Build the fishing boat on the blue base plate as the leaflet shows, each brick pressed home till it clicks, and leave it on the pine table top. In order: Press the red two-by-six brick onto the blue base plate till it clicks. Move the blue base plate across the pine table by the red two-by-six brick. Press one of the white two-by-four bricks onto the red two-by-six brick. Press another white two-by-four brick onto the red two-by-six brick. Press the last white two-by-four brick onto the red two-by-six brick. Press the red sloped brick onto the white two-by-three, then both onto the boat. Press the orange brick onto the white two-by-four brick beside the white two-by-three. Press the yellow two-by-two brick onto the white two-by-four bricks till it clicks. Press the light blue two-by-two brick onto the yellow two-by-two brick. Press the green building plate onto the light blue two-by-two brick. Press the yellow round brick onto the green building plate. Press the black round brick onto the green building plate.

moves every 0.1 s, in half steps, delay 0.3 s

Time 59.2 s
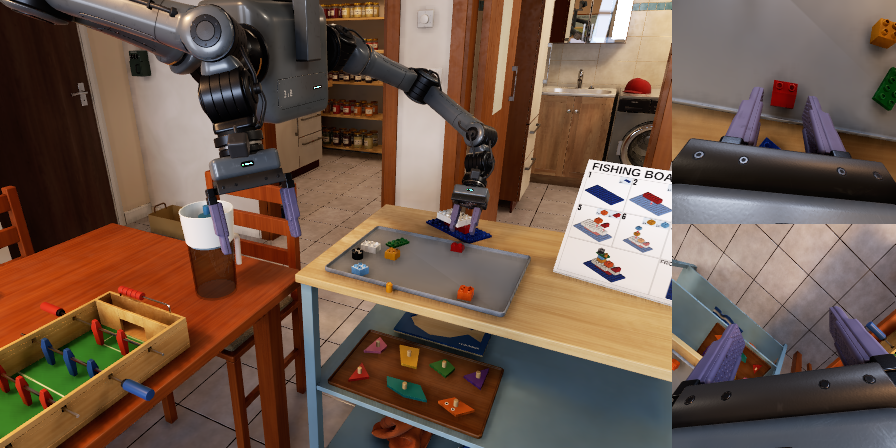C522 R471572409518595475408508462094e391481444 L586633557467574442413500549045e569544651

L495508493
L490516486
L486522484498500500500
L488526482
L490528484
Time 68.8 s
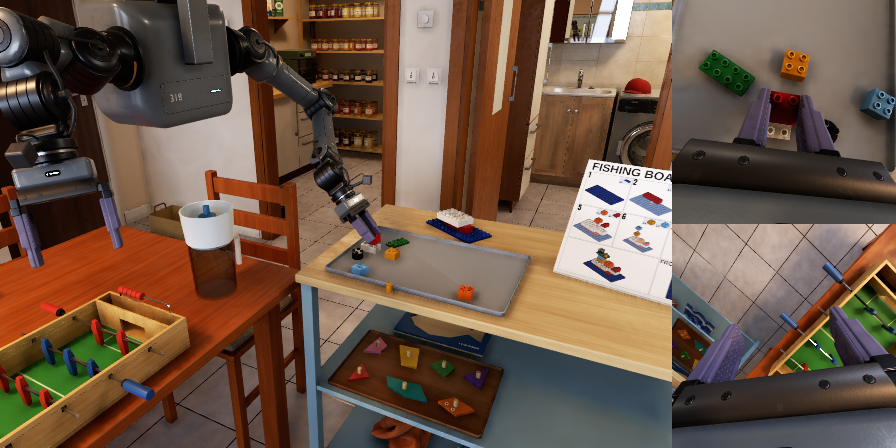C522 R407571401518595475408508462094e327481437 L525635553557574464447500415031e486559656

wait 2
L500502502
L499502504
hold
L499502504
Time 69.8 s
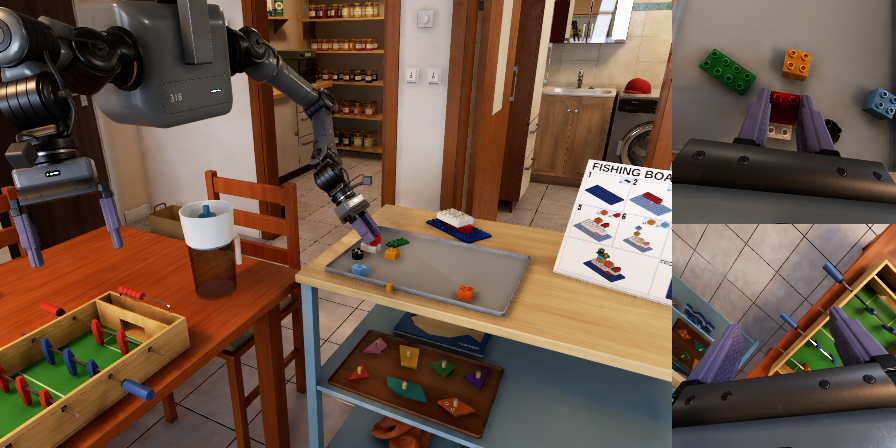C522 R407572401518595475408508462094e327481437 L525636554557574464447500415031e486559656

hold
hold
L500502500
L500500500
L500498500
L500494500
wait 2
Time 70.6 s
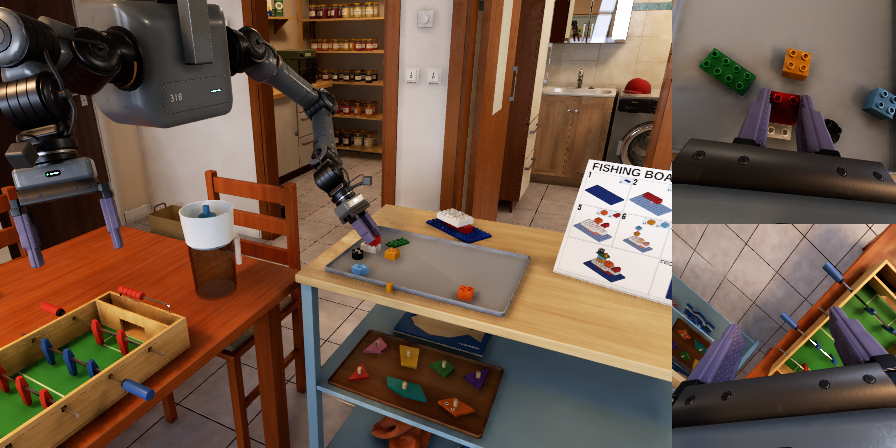C522 R407572401518595475408508462094e327481437 L525636554557574464447500415031e486559656

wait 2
L500500502
L500502502
L500504500
L500506500
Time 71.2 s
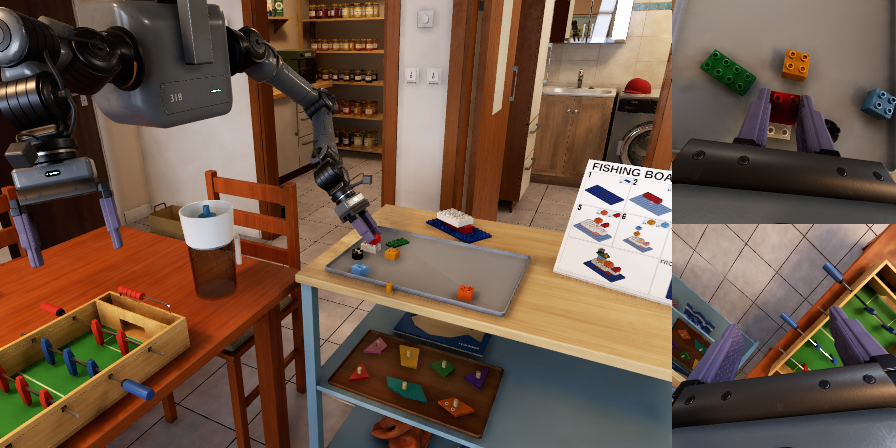C522 R407571401518595475408508462094e327481437 L525635554557574464447500415031e486559656

L500504500
L500502500
hold
hold
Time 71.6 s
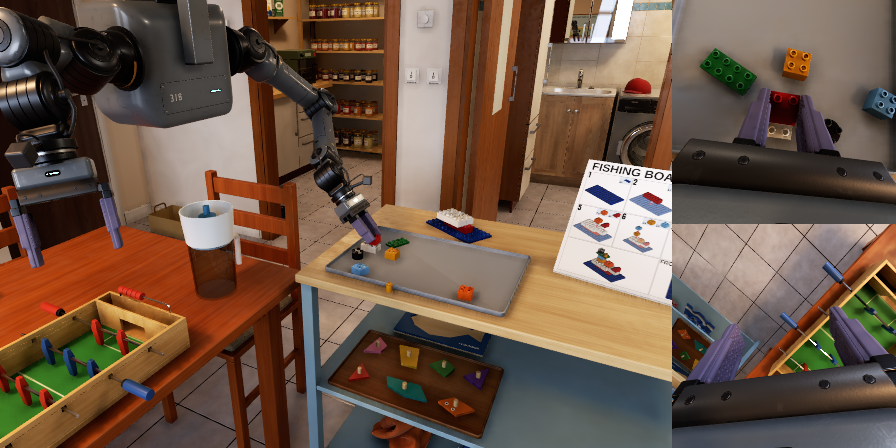C522 R407571401518595475408508462094e327481437 L525636554557574464447500415031e486559656

L498510502
L495518503502500502500
L493522505
L491520505
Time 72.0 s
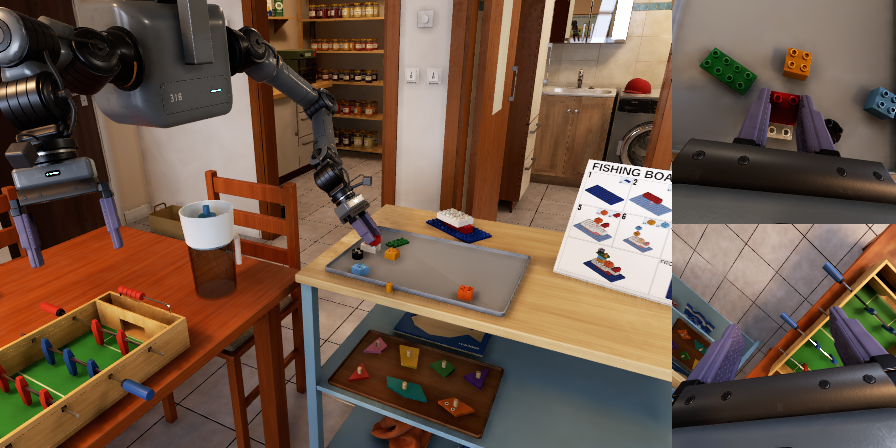C522 R407571401518595475408508462094e327481437 L525636554557574464447500415031e486559656

L491522505
hold
hold
L495510503502500502500
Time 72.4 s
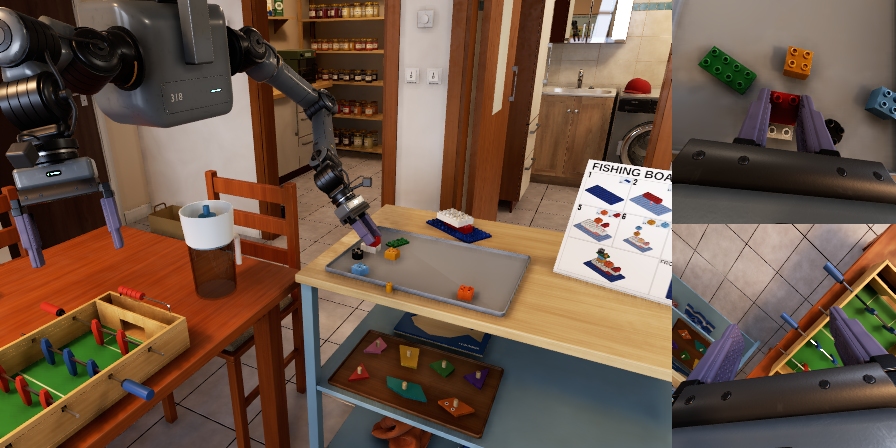C522 R407572401518595475408508462094e327481437 L525637554558573464447500415031e486559656

L500498502500500502500
L504482503500500500500
L514464504
L533454511500502500500
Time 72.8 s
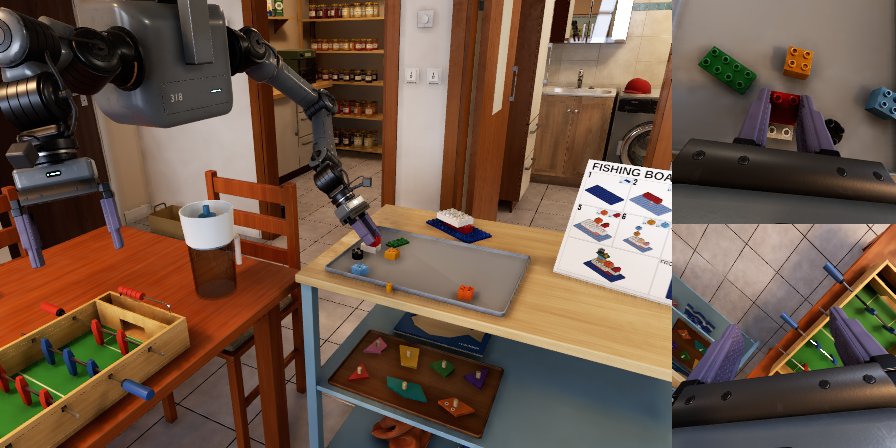C522 R407572401518595475408508462094e327481437 L525637554558573464448500415031e486559656

L551454522500506500500
L572462533500512500500
L585470541500516502500
L591478544500520502500
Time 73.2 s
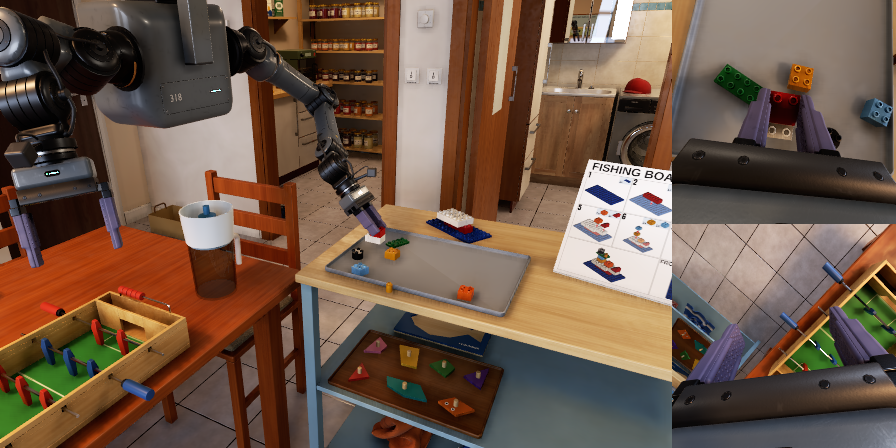C522 R407571401518595475408508462094e327481437 L530629556557573463447500416031e487555658

L593484542500522500500
L593488542500524500500
L593490542500524500500
L593494542500524500500
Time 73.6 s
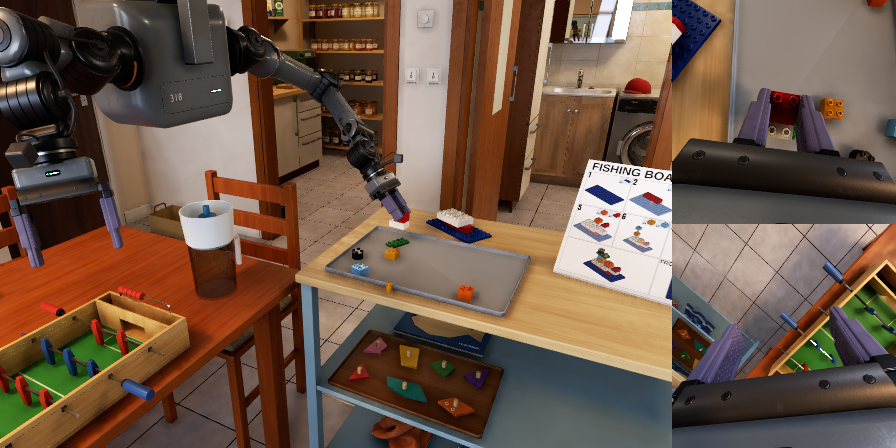C522 R407571401518595475408508462094e327481437 L548623565552574456436499423031e490544664

L593496542500524500500
L593496540500522498500
L591500540500520498500
L584504535500516500500
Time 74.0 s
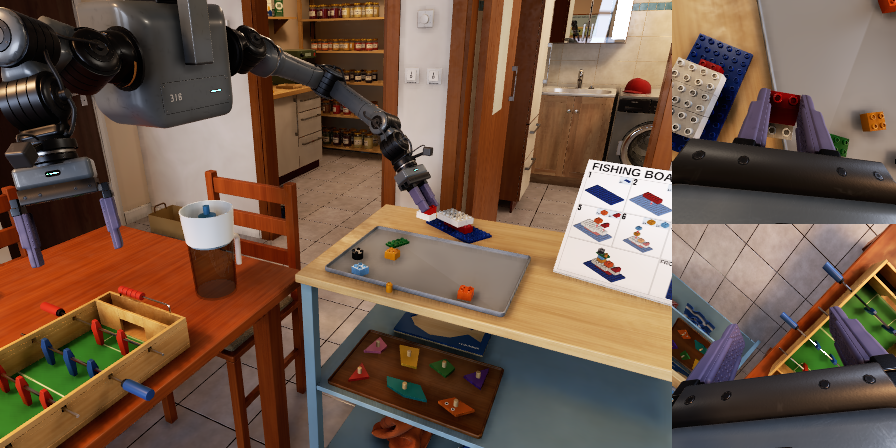C522 R407571401518595475408508462094e327481437 L569621575543574447423499437031e492540663

L575506529500512500500
L556508518502508500500
L539510510502504500500
L521510505
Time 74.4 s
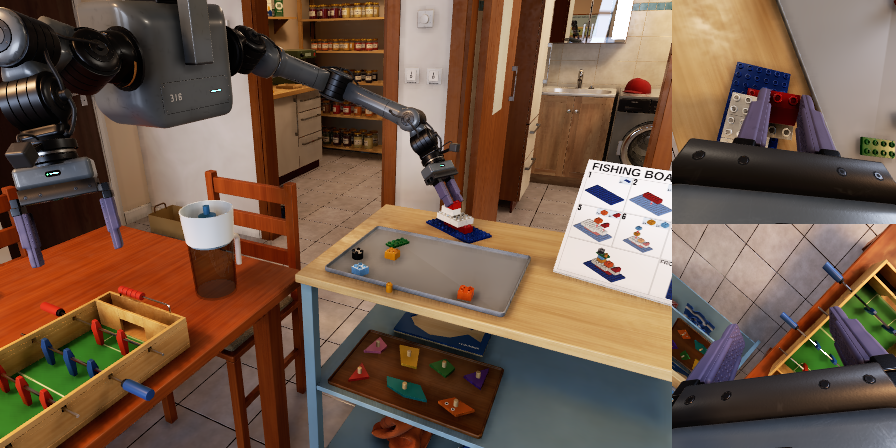C522 R407572401518595475408508462094e327481437 L588621583535573441414499448031e499542654

L508508501
L502506500500500500500
hold
hold
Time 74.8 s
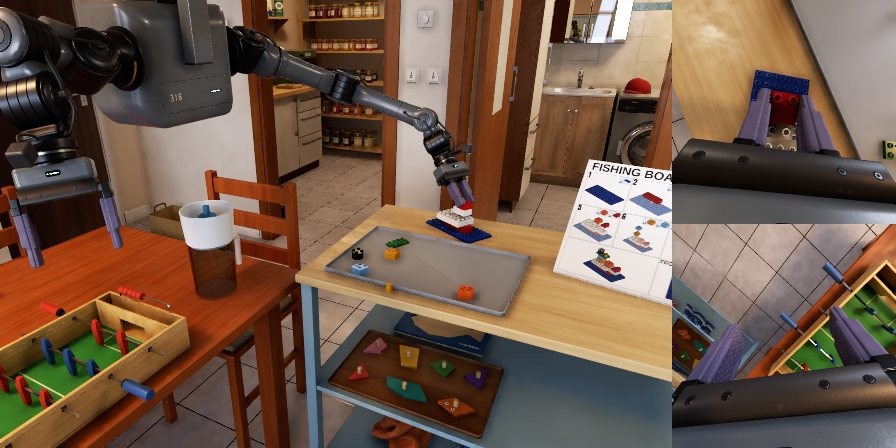C522 R407571401518595475408508462094e327481437 L596623585533574441413499451031e505542644

L500500500
hold
L503496492
L511488479
L519488464500502498500
L525496451
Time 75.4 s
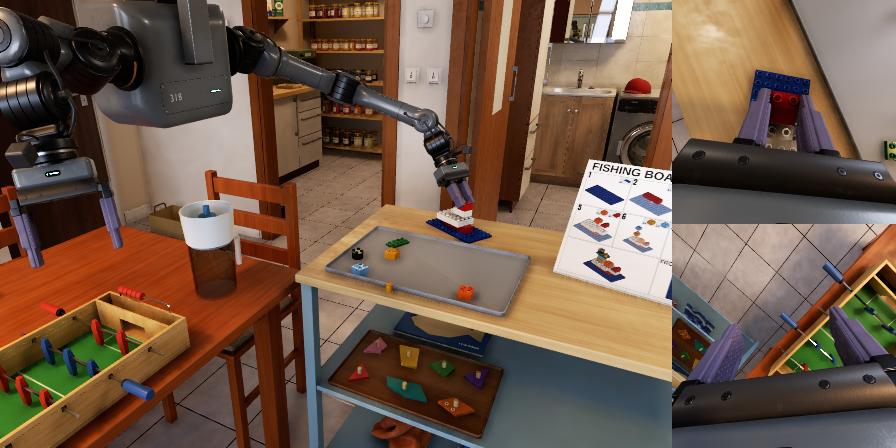C522 R407572401518595475408508462094e327481437 L596624585533574441413499451031e505543644

L521510455
L512524471
L505528491
L499524504
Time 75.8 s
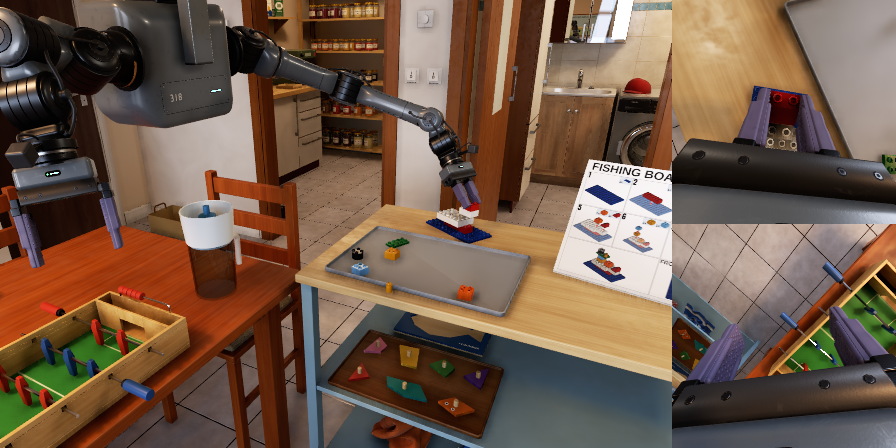C522 R407572401518595475408508462094e327481437 L600622578533573440412500452031e508543636

L497516508
L497514508
L497510504
L498508502
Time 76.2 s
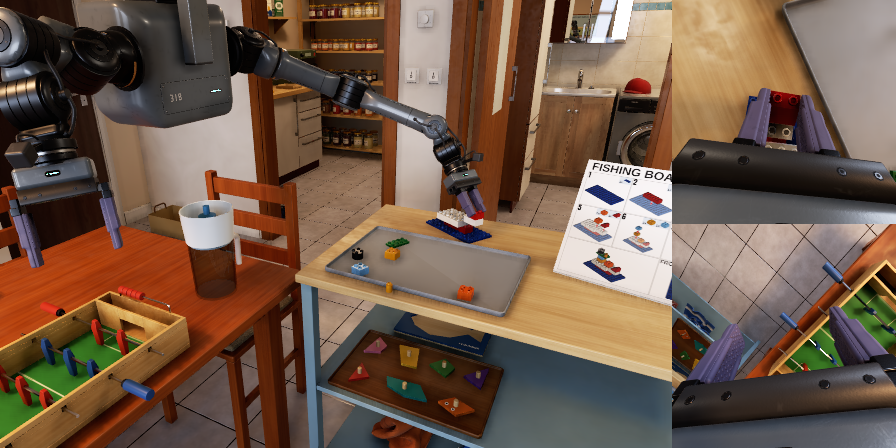C522 R407571401518595475408508462094e327481437 L601627575533573440412500452031e510545629

L500506500
L500504500
L500504500
L500504502
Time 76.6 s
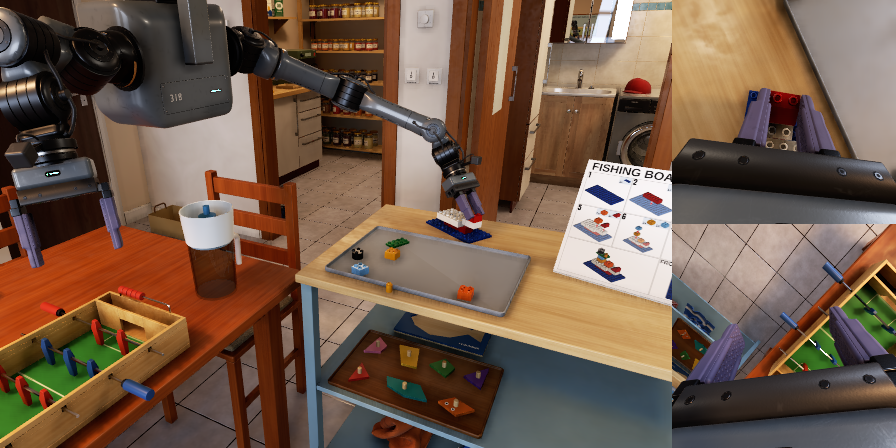C522 R407571401518595475408508462094e327481437 L601629576533573440412500452031e510546629

L500504500
hold
hold
L498506502
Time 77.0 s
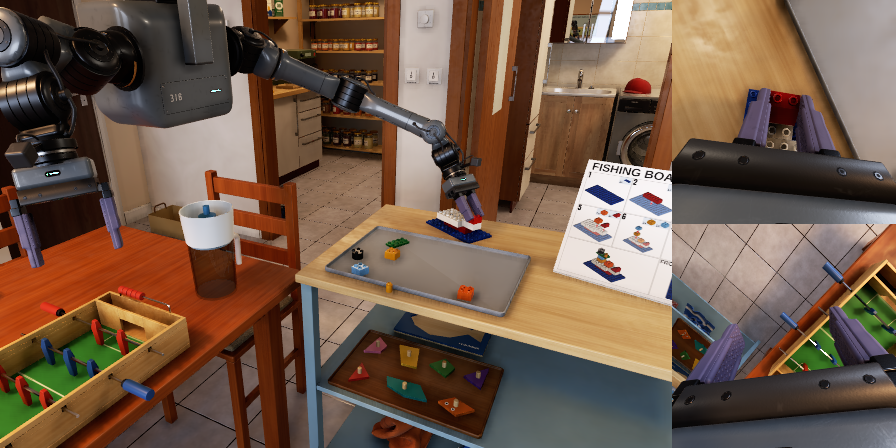C522 R407571401518595475408508462094e327481437 L600630576533573440412500452031e510546628

L496510501498500498500
L495512503
L495512503
hold
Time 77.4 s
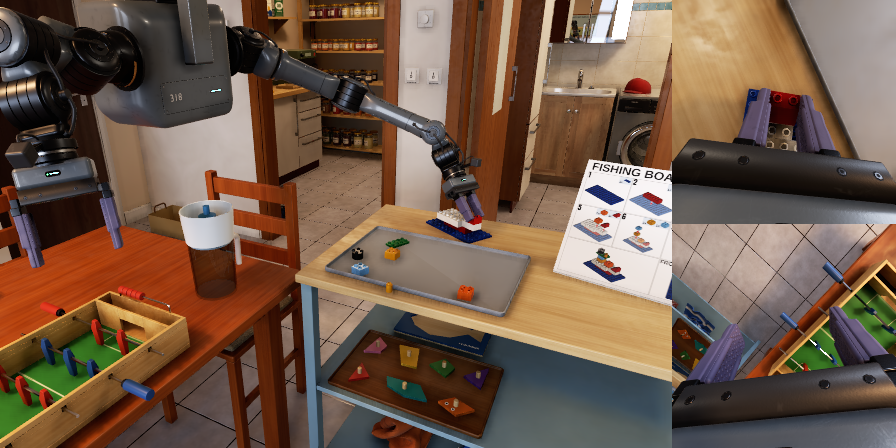C522 R407571401518595475408508462094e327481437 L600631576533573440412500452031e510546627

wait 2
L496506501
L498502500
L500500500
L500500500500500500519
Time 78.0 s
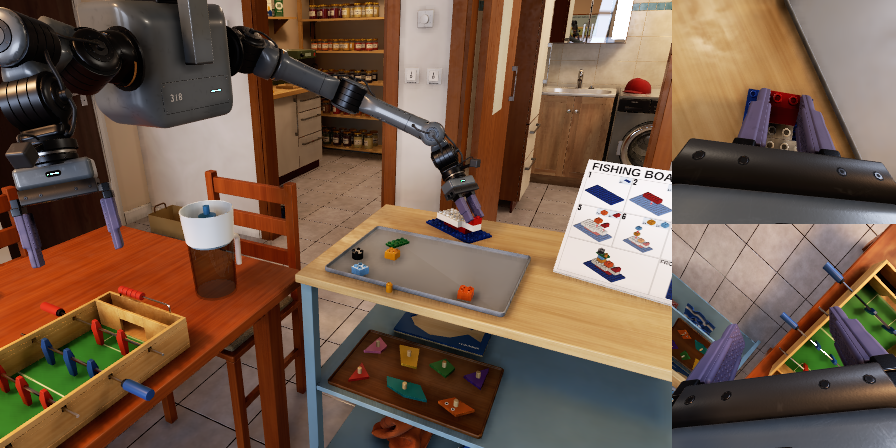C522 R407572401518595475408508462094e327481437 L600631576533572440412500452031e509547628

hold
hold
hold
hold
hold
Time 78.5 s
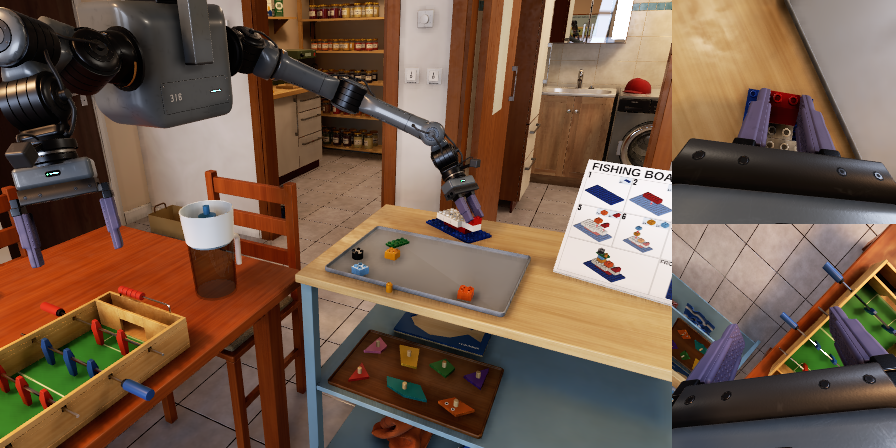C522 R407571401518595475408508462094e327481437 L600631576533573440412501452031e509547628

L500496500
L500482500
L498464498
L494446487
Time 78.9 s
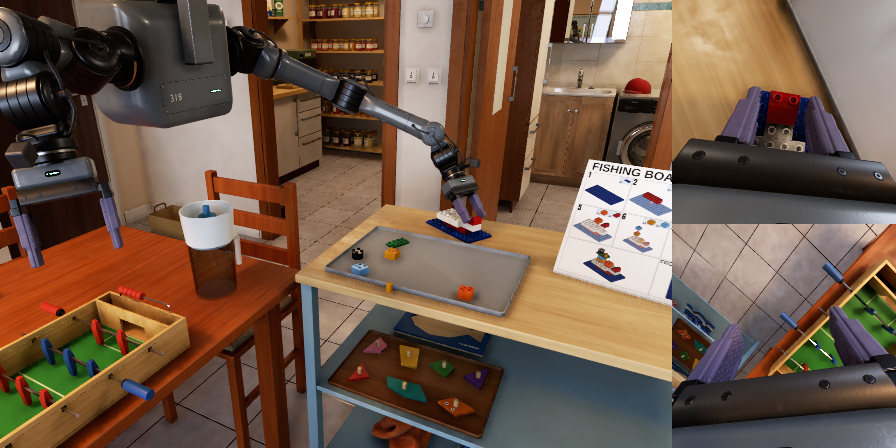C522 R407571401518595475408508462094e327481437 L600631576533573440412501452050e509547628

L490434472498498500495
L477440448498492500500
L469452425498488498500
L463470410496484497500
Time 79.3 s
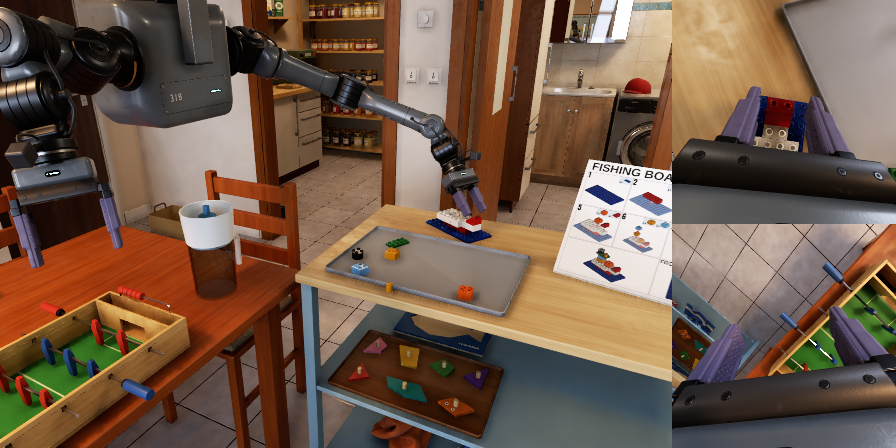C522 R407572401518595476408508462094e327481437 L600624574534573440412501452050e509544634

L461484405494482497500
L459498405494480497500
L459506405494478497500
L461510405496476497500
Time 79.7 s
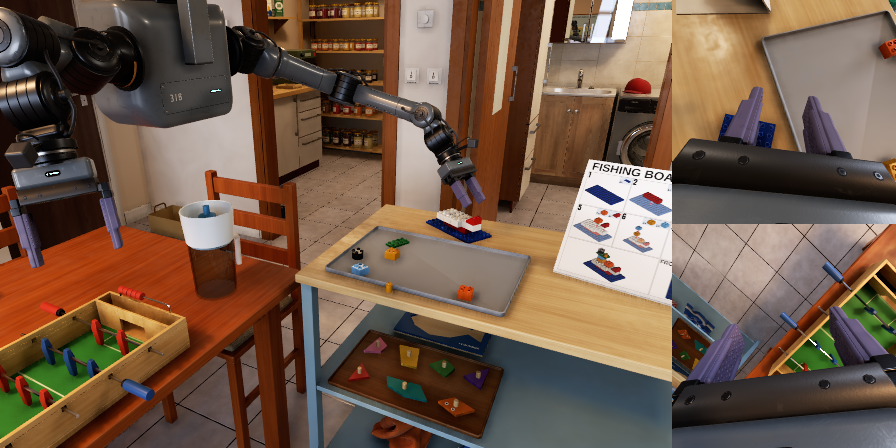C522 R407571401518595475408508462094e327481437 L594613559540571442417501444045e506544640

L461514405496476497500
L461516407497476495500
L461520409497476495500
L463522410497478495500
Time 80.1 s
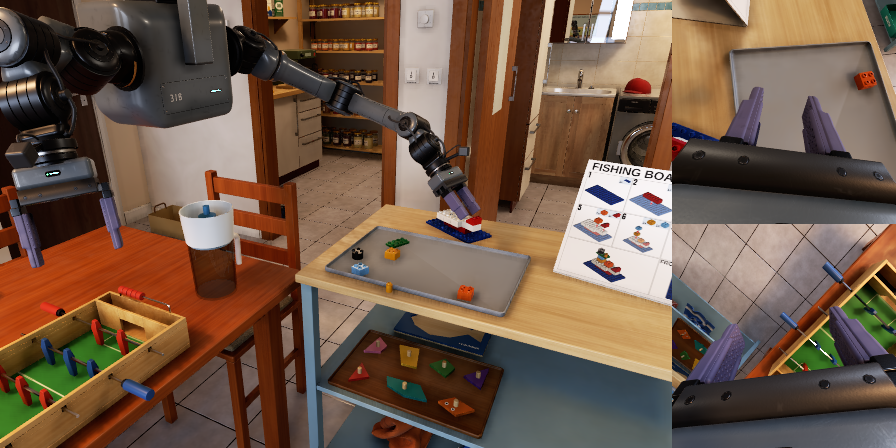C522 R407572401518595475408507462094e327481437 L585614538551568447428500431045e505551634

L463524410497478495500
L465526410497480495500
L466532412497482495500
L471534421499486496500
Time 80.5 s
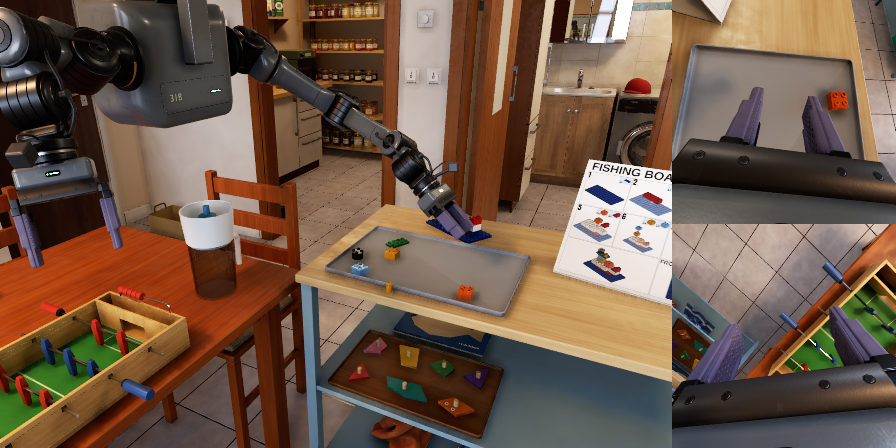C522 R407572401518595475408507462094e327481437 L577618518561565456441500419045e504559619

L479536434500490498500
L490534456500494498500
L500530476
L503520492
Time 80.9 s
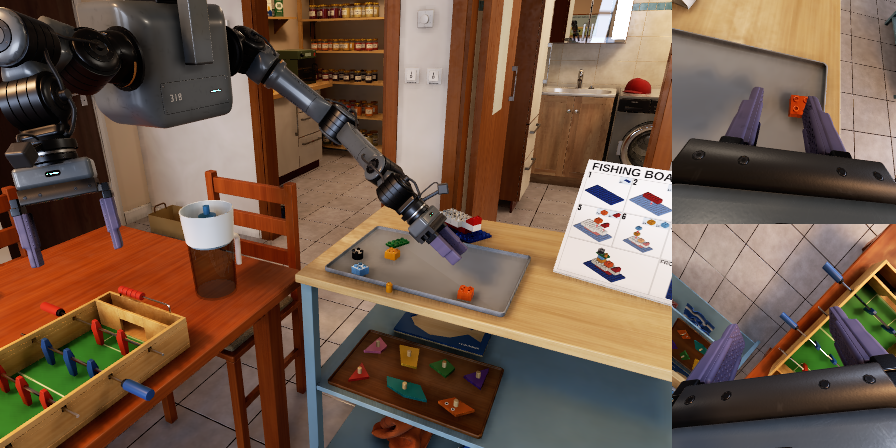C522 R407571401518595475408507462094e327481437 L570625498569563463453500412045e501564599

L502508498
hold
L500502498
hold
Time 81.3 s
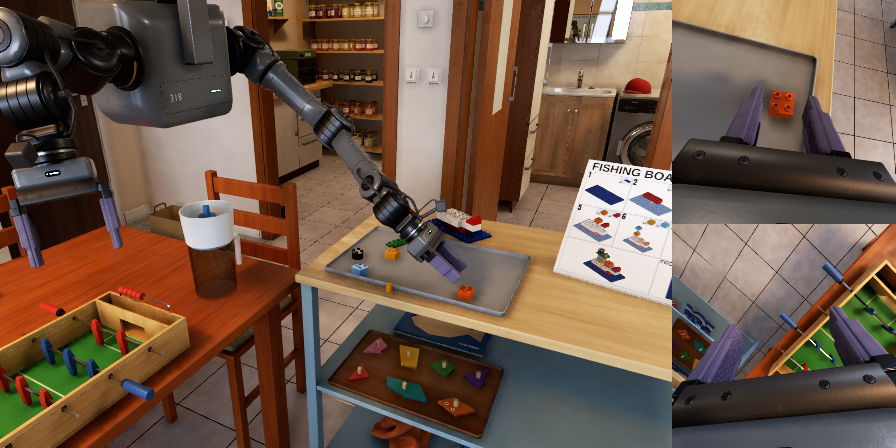C522 R407572401518595475408507462094e327481437 L569631492570562465455501411045e498565589

hold
L509510495498498500500
L518524490
L520532487
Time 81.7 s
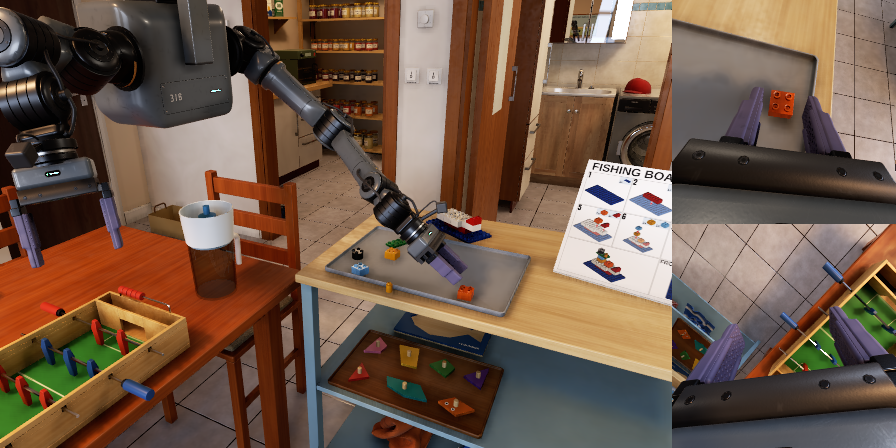C522 R407572401518595475408508462094e327481437 L569632492570562465455501411045e497565588

L520532489
L513526494
L507516497
hold
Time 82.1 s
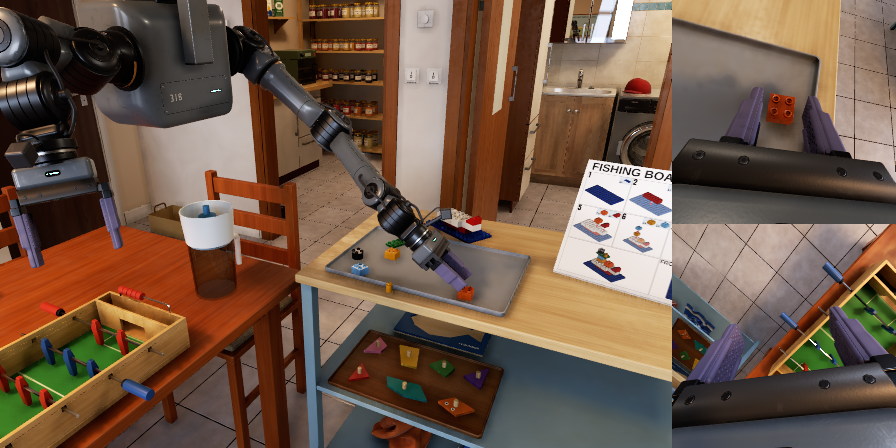C522 R407571401518595475408508462094e327481437 L572636490570562465456500410045e495565582

hold
L502500500500500500460
L500500500500500500460
L500500500500500500460
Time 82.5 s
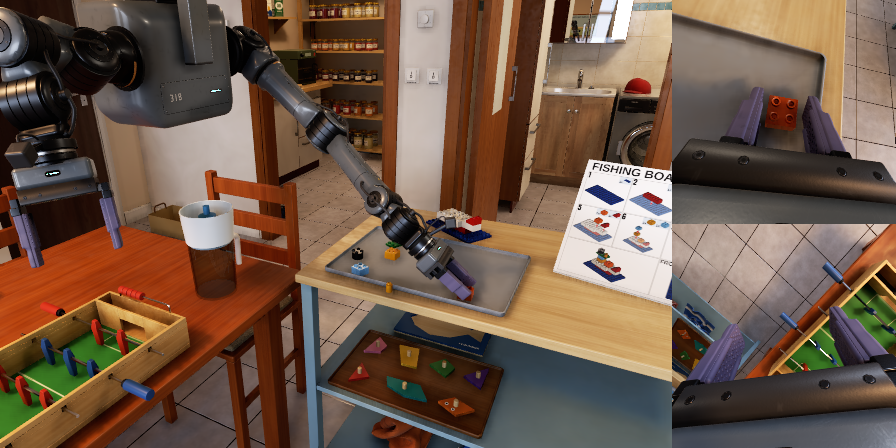C522 R407571401518595475408508462094e327481437 L574640489570562465456500410045e493564576

L500500500500500500460
L500500500500500500490
L500500500500500500490
L500500500500500502490
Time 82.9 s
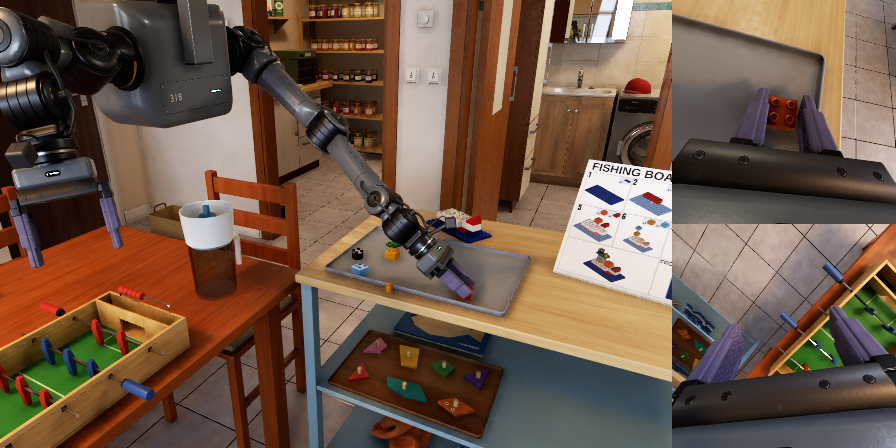C522 R407571401518595475408508462094e327481437 L575640489571562465456500410031e493564576

hold
L500500500500500500500
hold
hold
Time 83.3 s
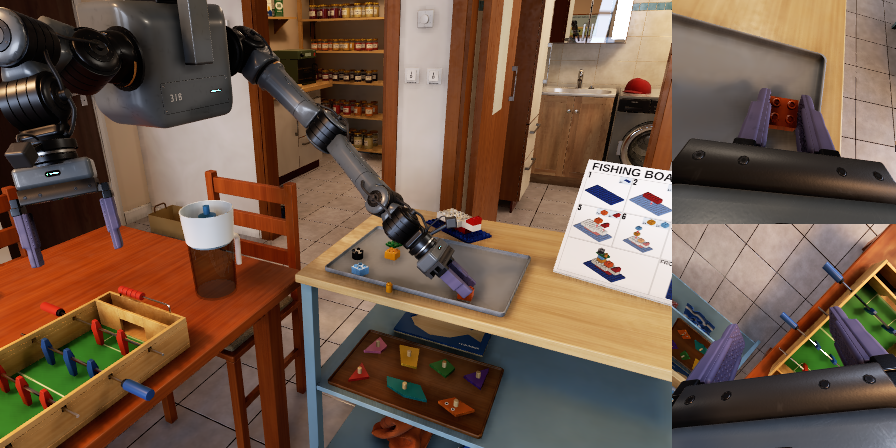C522 R407571401518595475408508462094e327481437 L575640489570562465456499410031e493564576

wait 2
L501488510
L504476525500502500500
L511472552500504500500
L512474572500508500500
L513478589500512500500
